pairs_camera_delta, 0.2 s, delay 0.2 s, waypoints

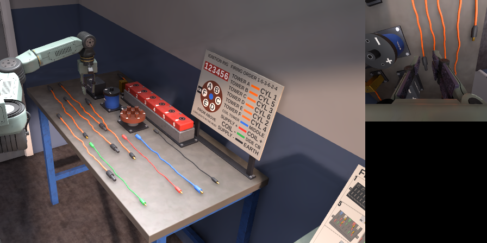R -459 -158 1832, -8 86 50, -92 13 -38, 29. Base. Camera 909, 7 -87 -50

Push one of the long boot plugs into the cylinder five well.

position x=-24 y=+4 z=+71 rotation rx=+0.4 ry=-6.2 rz=-4.6 | base forward=+0 left=+0 turn_left=+0.0
